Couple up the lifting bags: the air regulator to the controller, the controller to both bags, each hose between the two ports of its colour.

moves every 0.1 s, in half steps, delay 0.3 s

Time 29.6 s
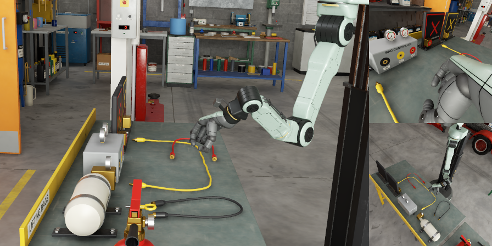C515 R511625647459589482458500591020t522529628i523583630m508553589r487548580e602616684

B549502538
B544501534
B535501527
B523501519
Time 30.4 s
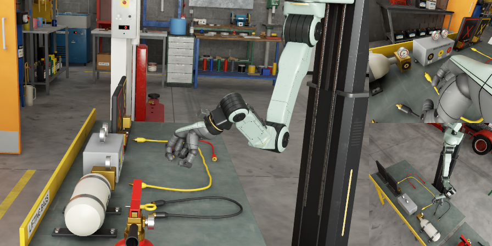C515 R494627609464590475441500581020t522529628i523583630m508553589r487548580e580616665

R496504499
hold
hold
hold
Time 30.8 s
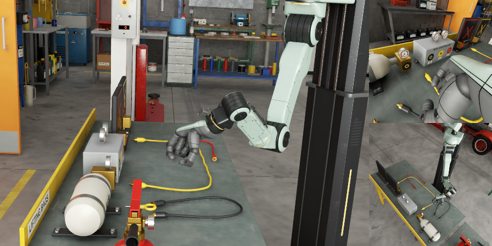C515 R495626610464590474442500581020t522529628i523583630m508553589r487548580e580616665

R500530502
R496562499
R496574501
R498568502
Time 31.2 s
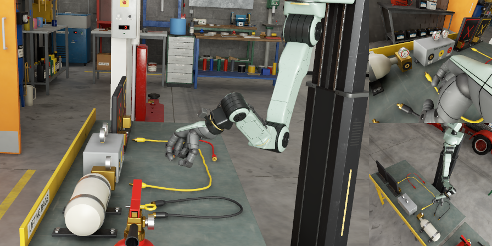C515 R495629610464590474442500581020t522529628i523583630m508553589r487548580e580617666

R500556502
R500540502
R500522500
R500506500
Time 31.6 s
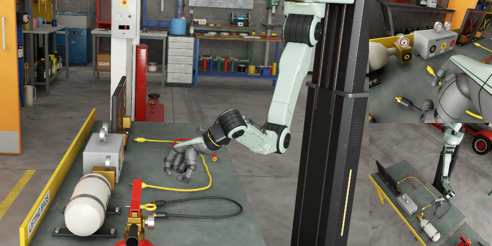C515 R494642610464590475442500581020t522529628i523583630m508553589r487548580e583619670

hold
R500498502500502500500
R500500500
hold
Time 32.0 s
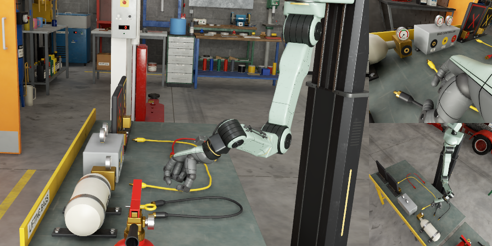C515 R494646610464590474442500581020t522529628i523583630m508553589r487548580e583619671

R498500498
R486504489500502500500
R474510476500506500500
R466518468500508500500
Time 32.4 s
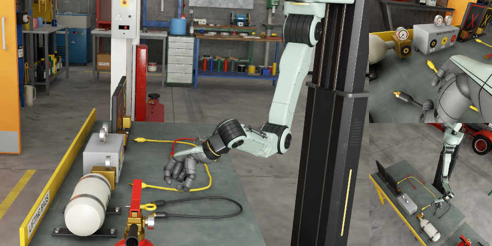C515 R494646610464590475442500582020t522529628i523583630m508553589r487548580e583619670

R462526466500508500500
R469530471498508498500
R478528479498506500500
R486524489
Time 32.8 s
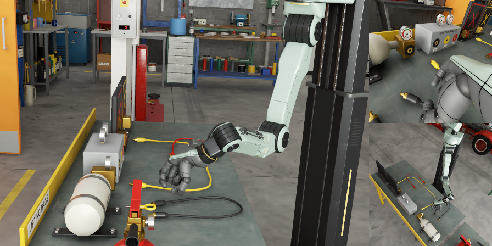C515 R488650605463590477446500584020t522529628i523583630m508553589r487548580e577614663

R493522494500500500500
R496518497
R500514498
R500508500
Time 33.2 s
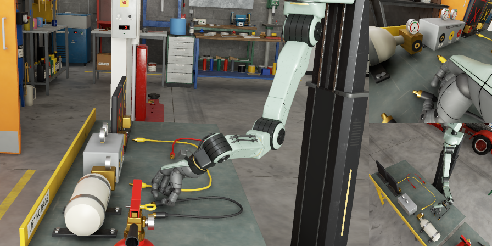C515 R484656601462590478449500586020t522529628i523583630m508553589r487548580e574612659

hold
R500504500t500500501
hold
Rt500501501i500499501
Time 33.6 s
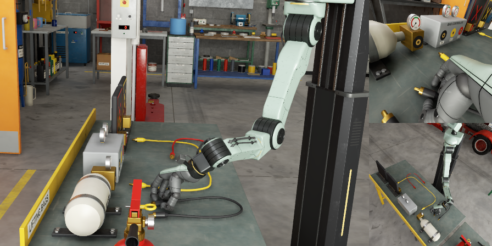C515 R483658601462590477449500586020t522529628i523583630m508553589r487548580e574611659

Rt500504501i500496501
Rt500505500i500495500
Ri501495500
Ri501495500
Rt499502500i500495500
Rt499502500i500495500
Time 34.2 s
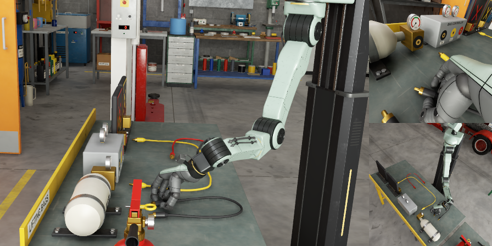C515 R483658601462590477449501586013t523533628i523578630m508553589r487548580e574611659

Rt499503500i500495500
Rt499504500i500495500
Rt499499500i500500501
Rt500505498i501495497m500500498r500500499
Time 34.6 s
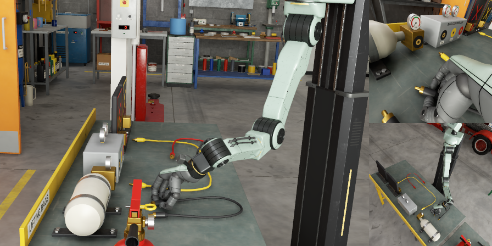C515 R483658600462590477449500586008t523536628i524572630m508553589r487548580e574611659

Rt501512495i502489493m500499496r500500496
R500500500t502517493i503485491
R499480504498502498500t501516493i503485492m500500496r500500496
R498454510493506494500t502514494i503486493m500500496r500500497
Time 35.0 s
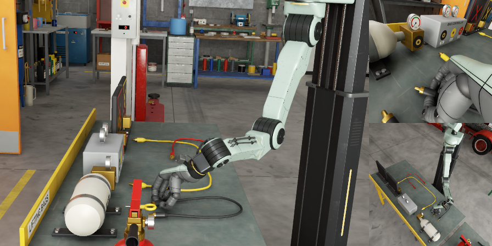C515 R483658601462590477449500586005t523538627i524570630m508552587r487548578e574611659

R490432531482514490500t501510497i502490496m500500496r500500497
R481422555475522485500t501507498i501492497m500500496r500501497
R471430580469526481500t501509496i500490495m500500496r500501497
R466446595467526483500t502511495i502488494m500500496r500501497
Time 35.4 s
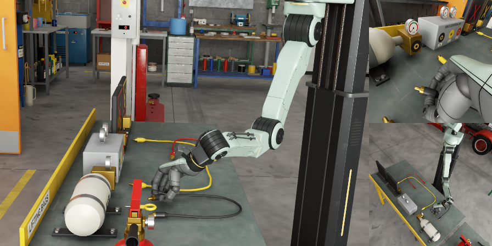C515 R483649603465590473454508588003t522538628i526570630m508552582r487548573e573612660

R464468605466526485500t502513494i503487493m500501497r500501497
R463486611466526487500t502515493i503486492
R463506611466526489500t502516493i502484491m500502499r500501498
R466524605465526491500m500501499r500502499
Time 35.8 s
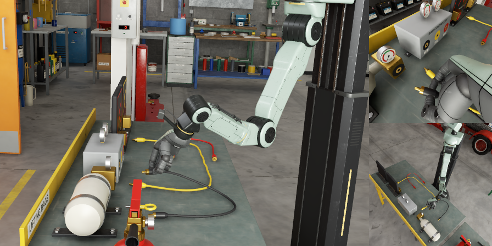C515 R476637622469585458474535590004t522538628i525570630m508552577r487550569e566613670

R468532587471524494500
R468534569476520495500
R468528547480514498500
R471524531486512499500
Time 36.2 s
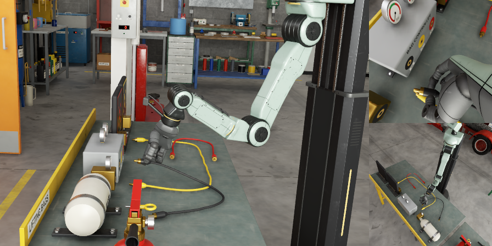C515 R468640644465574443494559581004t521539628i528569630m508554576r487552568e565616684

R474518515490508500500t504516492
R478512506494504499500
R489506502498502500500
Rt504514493i499487492
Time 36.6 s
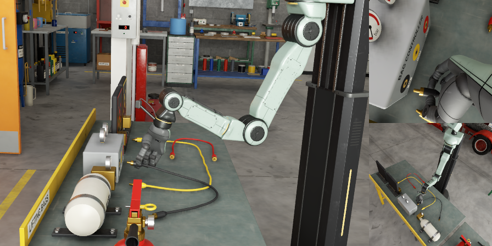C515 R461646651461567437502569573004t521539628i528569630m508554576r487552568e564617689

R500498500t504510496i498490495m500500499r500500499
R500498500t504507497i498494496
Ri500494497
Rt502507497
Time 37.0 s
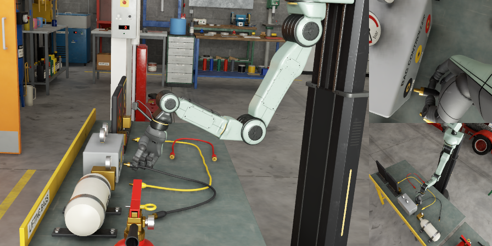C515 R460646651460567437503569572004t522538628i525569630m508554576r487552567e563616689

hold
R498498500
R495496497500494500500
R491496496500492498500
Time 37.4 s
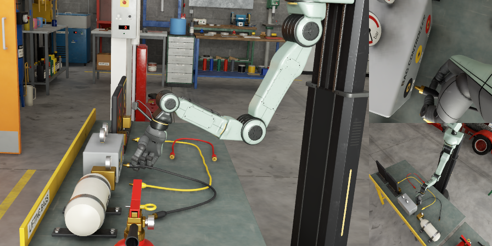C515 R460646651460567437503569572005t524538628i524570631m508554575r487552567e563616689

R490498498
R490500500500498500500
R489500502
R489500502
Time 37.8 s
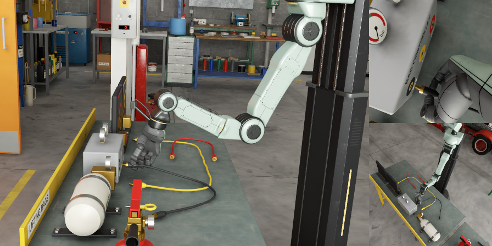C515 R458646651463567436501569572005t524538628i524570631m508554575r487552567e560615688

R490500500
R490498498
Rt501509497i502491496m500500501r500500501
Rt501510496i502490495
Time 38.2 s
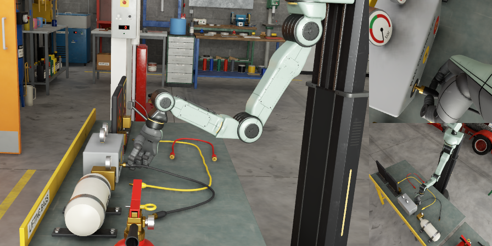C515 R456646651464567436500569572005t523538628i524570631m508554575r487552567e559614688

Rt501512495i502488494
Rt502514494i502486493
R496498499t503516493i503484491
R502500498
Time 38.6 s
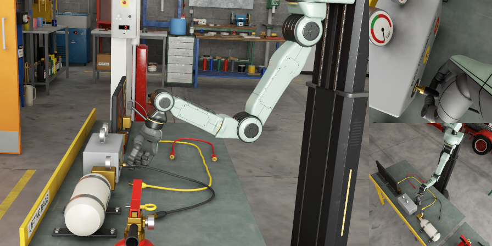C515 R456646651463567436501569572005t522538628i524570630m508554576r487552568e559614688

R510500500
R516500501t502515493i503485492
R516498501t501511495i502489494m500500499r500500499
R514500501t501506498i501493497
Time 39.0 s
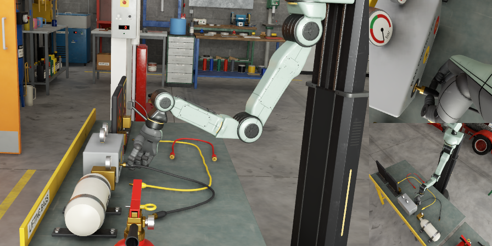C515 R457646651463567436500569572004t523539628i524570630m508554576r487552568e560615688

R508500500
R504500499
Rt501507497
R500500500
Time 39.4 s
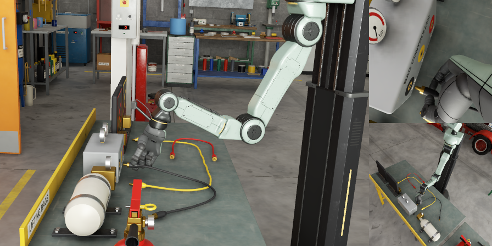C515 R460646651463567436500569572005t523538628i524570631m508554575r487552567e562616689

hold
R498500502498498498500
R491498502499494496500
R489498502499492496500
R490500500
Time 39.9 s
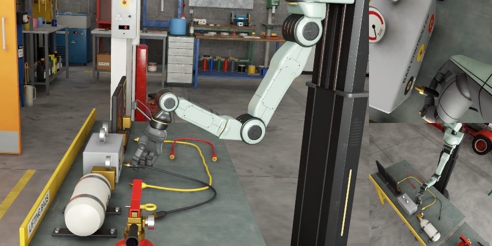C515 R460646651464567435500569572005t523538628i524570631m508554575r487552567e562616689

R490500500
R490498498
R490498498
R488500500
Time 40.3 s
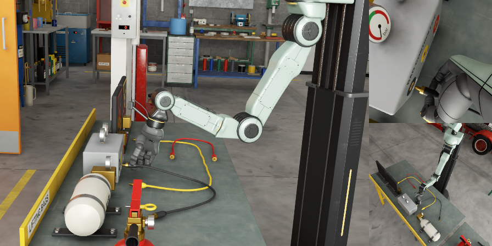C515 R458646651468567434499570572005t523538628i524570631m508554575r487552567e559614689

R489500502
hold
Rt502509496i502491495m500500501r500500501
Rt502511495i502490494
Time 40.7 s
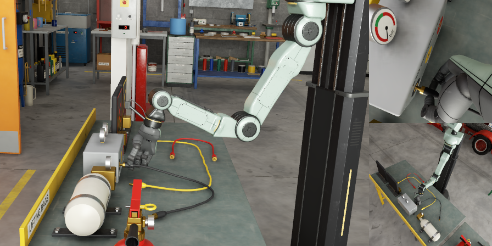C515 R455646651468568434499570572005t522538628i524570631m508554575r487552567e557613688

Rt502512494i502488493
R496498497t503518491i504483489m500500501
R493496496t505528484i506475482r500499501
R487496495t505531482i507472480
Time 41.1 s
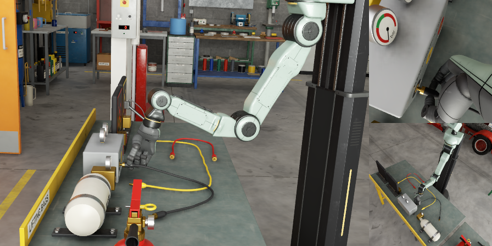C515 R455646651468568434499570572005t522538628i524570630m508554576r487552567e557613688

R481494492t505531482i507471480
R479492492i507470479m500500499r500501499
R477490491
R473490490
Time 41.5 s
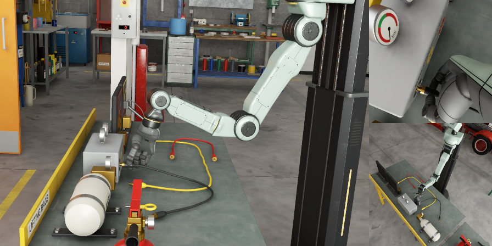C515 R454646650468568434499570572003t522540627i524570630m508554576r487551568e555612688

R472490488
R476490489
R476490489
hold
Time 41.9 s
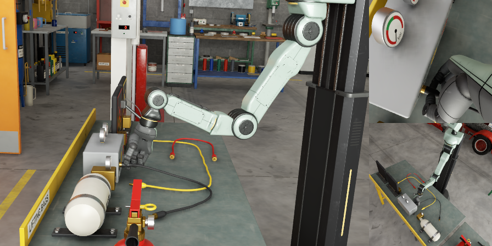C515 R452645650468568434501570572002t521542627i524572630m508554576r487552567e553611687

hold
hold
R487496495
R496500499
R500502502
